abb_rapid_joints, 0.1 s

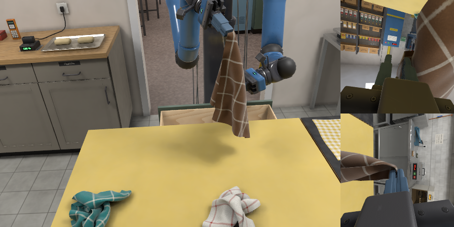R joints -9 29 134 17 -98 -95, 593 -68 1250, 81 43 -40, 36 19 92, 3. L joints -8 10 100 70 -74 115, 542 -52 1019, 25 -94 -22, 97 26 0, 23. Torso joints 681. Base. Camera 1492 -210 1547, -84 -4 -54, -1 100 -7
T_ROB_R: MoveAbsJ [-9.0,29.3,134.1,17.2,-97.9,-95.4], vmax, fine, tool0;
T_ROB_R: g_MoveTo 2.6;
T_ROB_L: MoveAbsJ [-7.9,9.9,99.9,69.8,-73.6,115.4], vmax, fine, tool0;
T_ROB_L: g_MoveTo 23.0;
Set_torso [681.4];
Set_base [0.0,0.0,0.0];

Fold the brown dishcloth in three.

T_ROB_R: g_MoveTo 5.1;
T_ROB_L: MoveAbsJ [-7.9,9.9,100.0,69.8,-73.6,115.5], vmax, fine, tool0;
T_ROB_L: g_MoveTo 13.0;
